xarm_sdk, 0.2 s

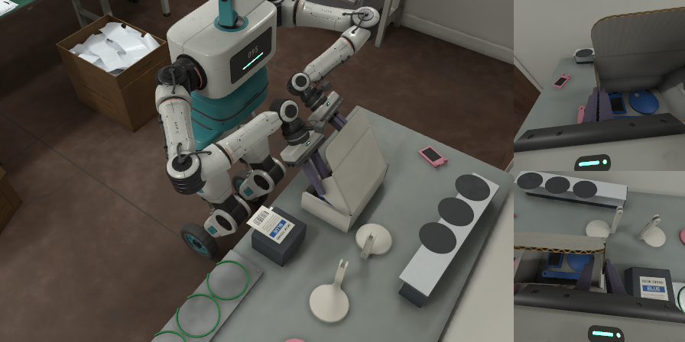R 520 -160 135, 57 0 -82, -5 -100 -3, 24. L 515 55 131, 88 4 -48, 7 -100 4, 2. Base. Camera 825 -879 1141, -38 50 -78, 80 60 -1
right.set_servo_cartesian([519.8, -160.2, 134.7, -177.7, -35.0, -4.2])
right.set_gripper_position(163)
left.set_servo_cartesian([514.6, 55.5, 130.9, 175.8, -61.5, 7.6])
left.set_gripper_position(15)
base.move(0.0, 0.0, 0.0)

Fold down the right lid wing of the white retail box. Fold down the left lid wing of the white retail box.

right.set_servo_cartesian([505.5, -161.1, 153.8, -177.2, -34.0, -4.5])
left.set_servo_cartesian([514.6, 55.5, 130.0, 175.6, -61.0, 7.7])
left.set_gripper_position(20)
